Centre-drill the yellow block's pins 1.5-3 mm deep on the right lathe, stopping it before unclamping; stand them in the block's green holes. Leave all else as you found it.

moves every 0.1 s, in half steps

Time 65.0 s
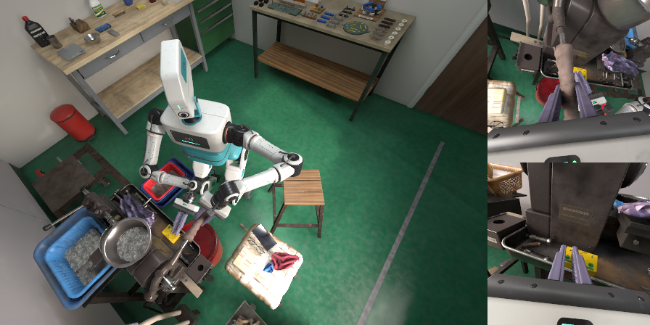C559 R389781314461531413409500541013e345762400 L432738318439576480424451543030e537703367

R496482499501500498500
R481482499509500494500
R468488497517500492500
R463492497520500492500
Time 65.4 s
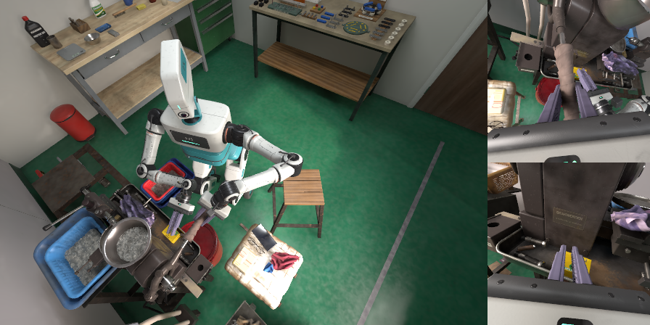C559 R385778314463540416409500541013e342760399 L432738318439576480424451543030e537703367

R466494496518500491500
R475496498515500493500
R484498499509500497500
hold
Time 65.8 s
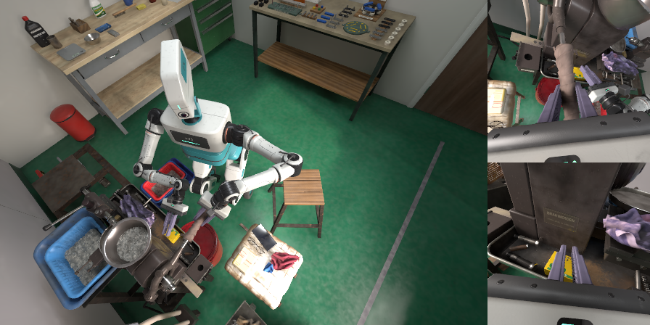C559 R380777313465550421408500540013e338758400 L432738318439576480424451543030e537703367

R497500501501500498500
hold
hold
R500502500496500502500
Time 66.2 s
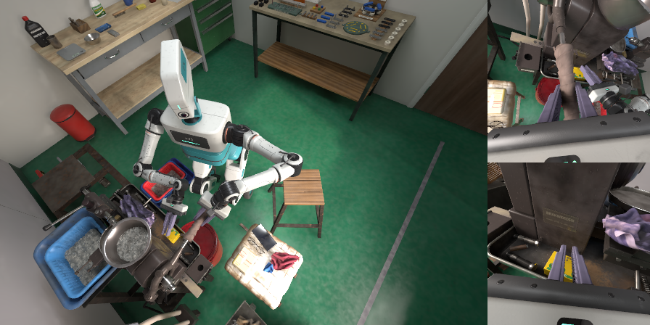C559 R380777313465550421408500540013e337758400 L432738318439576480424451543030e537703367

R500508500491500503500
R498514499485502507500e498506506
R498516499482502509500
R500514500483500508500
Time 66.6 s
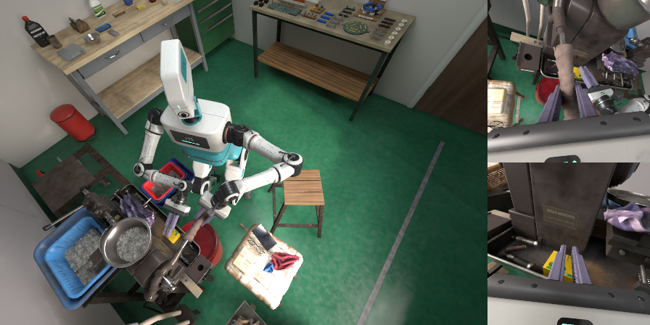C559 R380780313462539416409500541013e337760401 L432738318439576480424451543030e537703367

R499512502485498507500
R500506500489500505500
R500506500493500503500
hold
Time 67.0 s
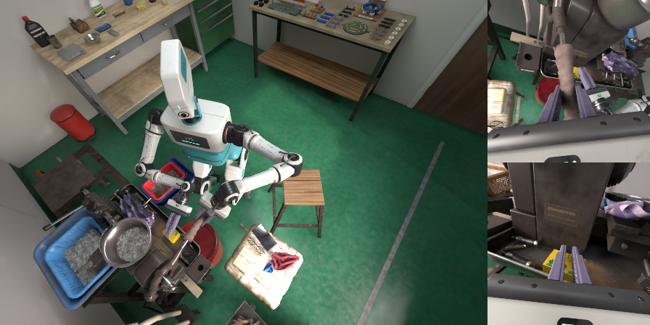C559 R380781313461531413409500541013e338762403 L432738318439576480424451543030e537703367

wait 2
R499500502500500500486
hold
R500500500
hold
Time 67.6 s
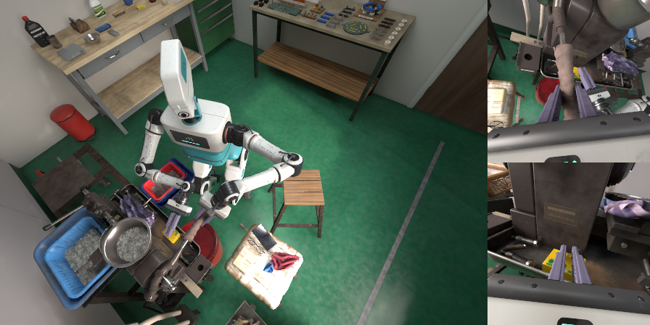C559 R380782313461531413409500541003e337762403 L432738318439576480424451543030e537703367

hold
hold
hold
hold
R499488502
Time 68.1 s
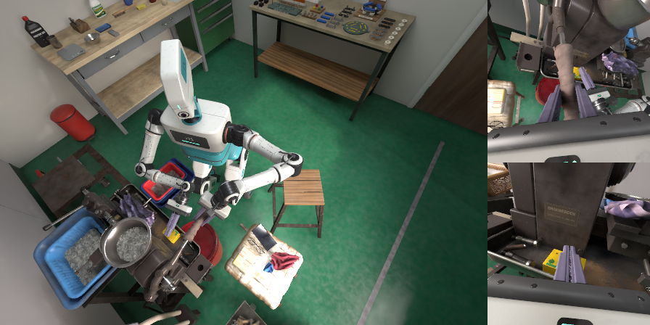C559 R380781313461531413409499540001e338762403 L432738318439576480424451543030e537703367

R499476502499500497500
R500474500498504492500
R501478498496506485500
R504472501491508477500e505500496
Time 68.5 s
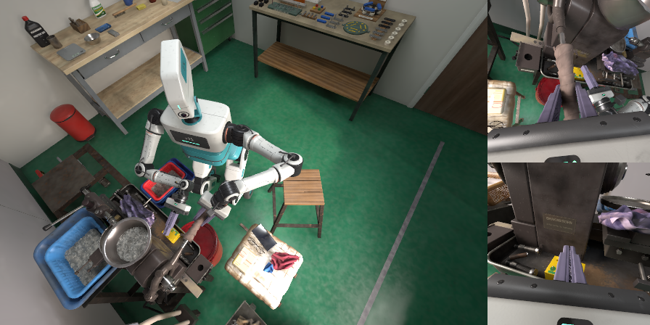C559 R380776313461532414410508543001e338762402 L432738318439576480424451543030e537703367

R506464502489512470500e509502497
R507460500487512467500e514504497
R504460501487512467500e514506497
R501460503488512468500e514506497
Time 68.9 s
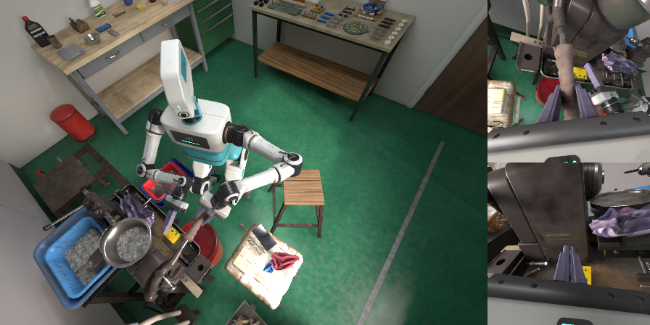C559 R381767313462534414420535549001e340762402 L432738318439576480424450543030e537703367

R501460503488512468500e514504497
R497458505488512468500e511504498
R490458508488512468500e507504500
R486456510488512465500e506504502
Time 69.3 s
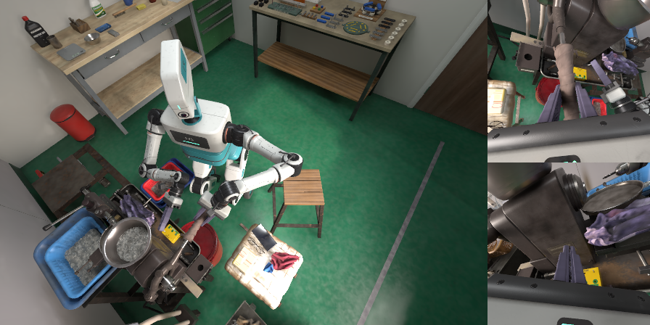C559 R380757314463536414437558552001e343763401 L432738318439576480424450543030e537703367

R482454512488512465500e506504502
R478454514488512468500e503504502
R473454515488512468500e501502503
R470454516488514468500
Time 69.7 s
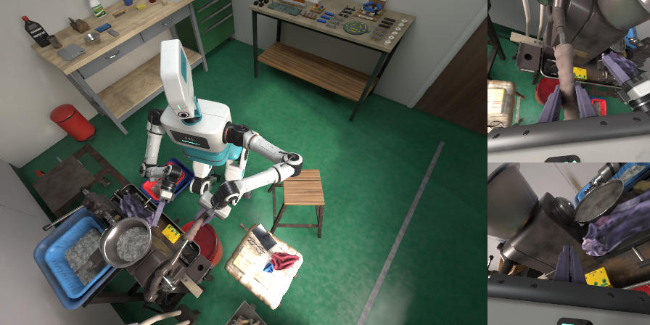C559 R375747318465538415460576551001e343764402 L432738318439576480424450543030e537703367

R467454516488514468500
R463460511488512468500
R458466505488512468500
R451474498488514468500e492504509
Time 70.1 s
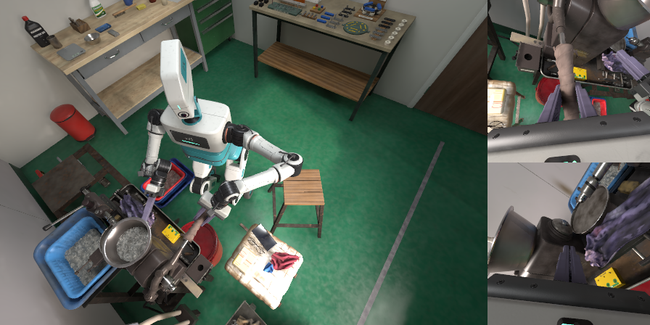C559 R368739320466540415483587547001e343766403 L432738318439576480424450543030e537703367

R447480493488512468500
R441488487488512468500
R439494480488512468500
R438500477489512470500
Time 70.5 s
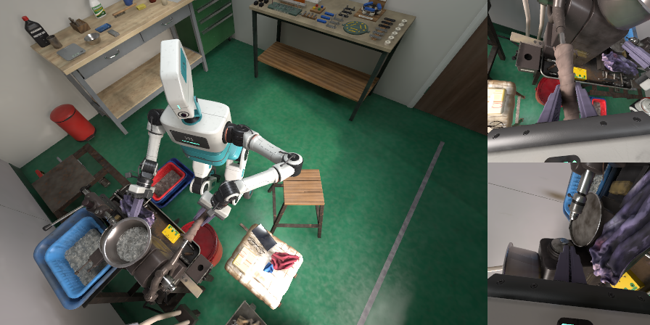C559 R353736316469541414513591538001e342768406 L432738318439576480424450543030e537703367

R443504478488512475500
R458504483492508483500e490506510
R475502490495504489500
R489500495
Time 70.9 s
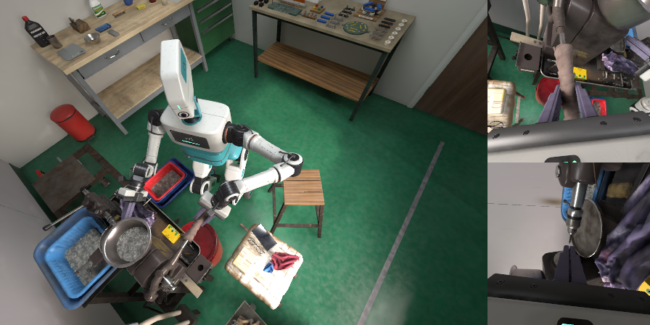C559 R346737313470540414526591533001e340769409 L432738318439576480424450543030e537703367

hold
R499500502500500500500
hold
R500500500500502500500
R500502500502506501500
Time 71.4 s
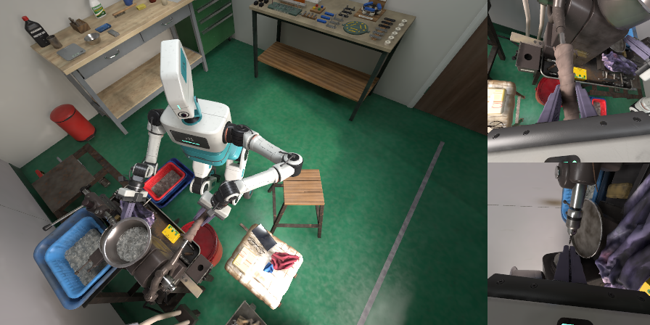C559 R345737312469540414526591533001e340770409 L432738318439576480424450543030e537703367

R501502498505512503500
R499500497507522507500
R498500496508528510500
R498502496509530511500
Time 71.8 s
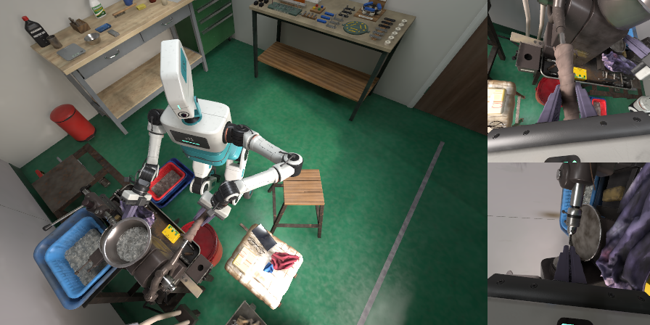C559 R345737312455542421527591533001e345766403 L432738318439576480424450543030e537703367

R496504495508528510500
R496504492505518506500
R494504491502510504500
R496504492e497490493
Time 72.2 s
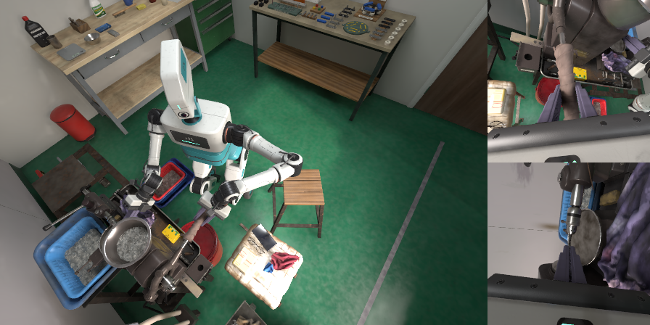C559 R344738310440542432527591533001e350762398 L432738318439576480424450543030e537703367

R502502494
R501500498
R503500499
R504500501501496498500
R504500501499492497500
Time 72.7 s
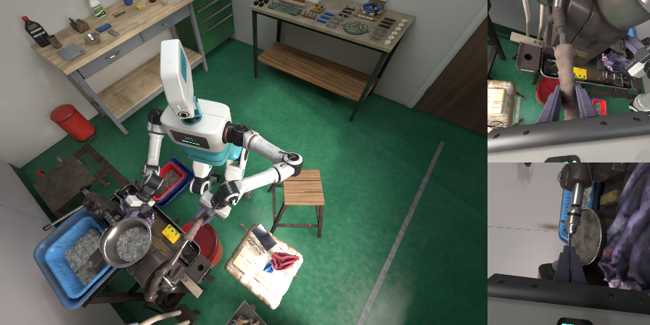C559 R345738310441542432527591533001e349761398 L432738318439576480424450543030e537703367

R501500498496486495500
R498502496495482494500
R499502494493480493500
R499502494493480493500
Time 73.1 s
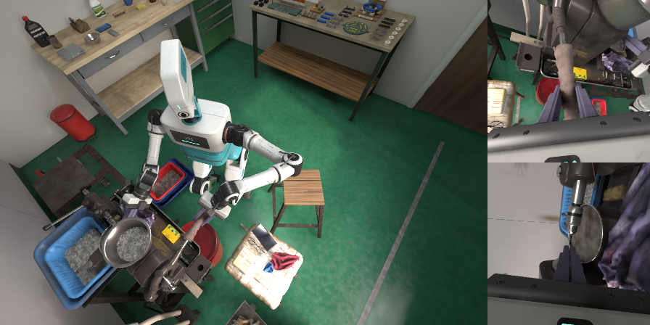C559 R344738309452542423527591533001e346765402 L432738318439576480424450543030e537703367

R499502494495482494500
R501502496496486495500
hold
hold
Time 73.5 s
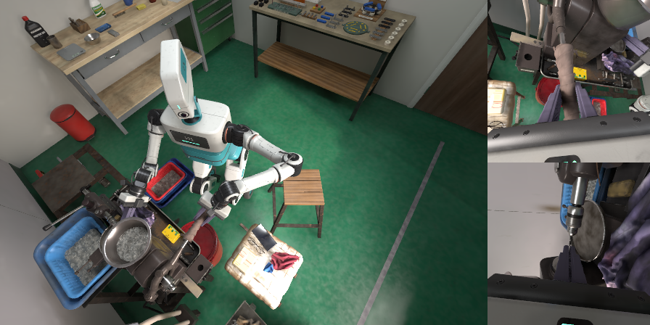C559 R344739308461541417527591533001e343768405 L432738318439576480424450543030e537703367

R501502498499494497500
R501502496496488495500
R503502495496488495500
R503500495497492498500
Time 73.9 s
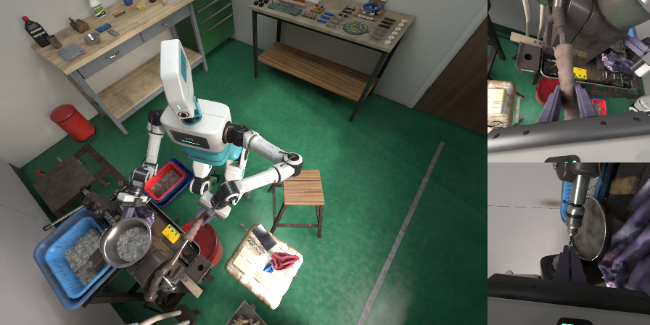C559 R344739308467541415527591533001e341769408 L432738318439576480424450543030e537703367

R506500495
R506500495
R507500493
R505500496
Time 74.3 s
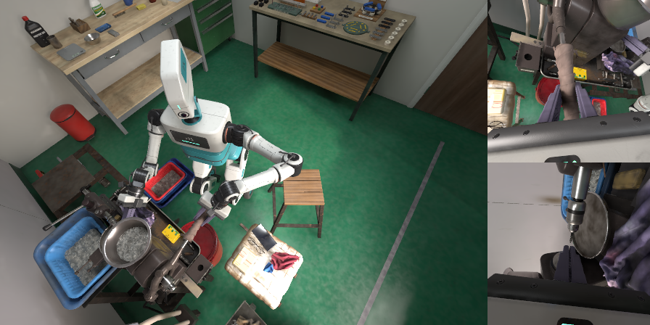C559 R346739306469540414527591532001e342769407 L432738318439576480424450543030e537703367

hold
R504500498501498498500
hold
hold
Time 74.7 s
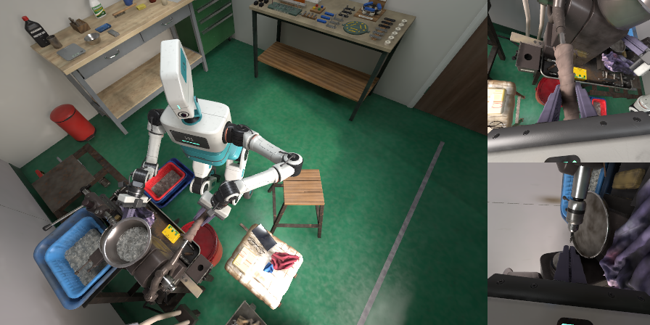C559 R346739306470541414527590533001e342769407 L432738318439576480424450543030e537703367

L507502497503502499500
L518502488503508499500
L535500478500514500500
L545500470500518500500
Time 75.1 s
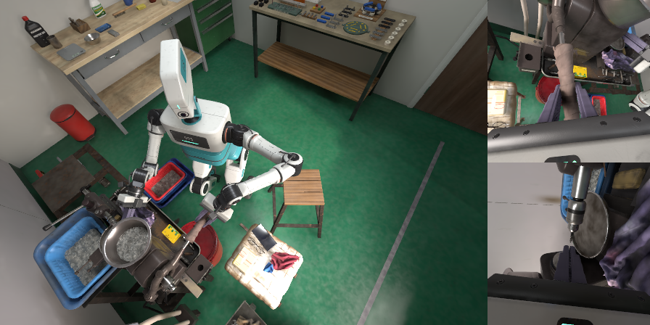C559 R346739306470541414527590533001e342769407 L435738316437577485427450547030e538704367

L546500468500518500500
L544502467500516500500
L537502470498514499500
R502500497500500500512 L529502476498510499520
